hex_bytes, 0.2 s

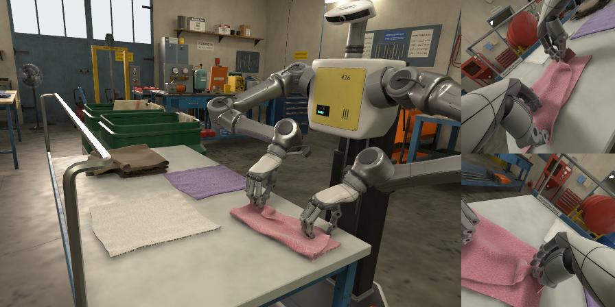R 114 387 865, 0 100 0, -79 0 -61, 0, tips 18 49 132, 27 64 136, 7 63 135, -11 56 131. L 259 416 753, -11 99 -2, 97 11 23, 47, tips 13 -18 134, 25 -82 136, 6 -81 135, -11 -81 131. Base. Camera 1236, 1 26 96, 100 -4 0

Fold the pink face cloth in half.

800800800800800800FFF8008008008008008008008008008008008008047F87FC8087FD802A1980D77A7F88008427F8800818801800843800800800800
